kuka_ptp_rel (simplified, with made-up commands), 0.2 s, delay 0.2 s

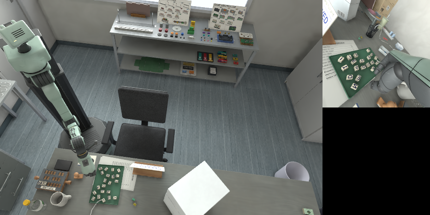R joints 0 16 114 -8 -95 9, 632 -11 119, -2 -1 -100, 98 -21 -2, 14, tips 19 33 149, 20 80 151, 8 52 90, -13 48 80. Torso joints 578. Base. Camera 1165 103 1500, -43 35 -84, 57 82 5

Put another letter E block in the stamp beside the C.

PTP_REL {A1 -0.66, A2 -0.76, A3 -1.77, A4 -0.05, A5 2.81, A6 0.51}
GRIP(14.5)
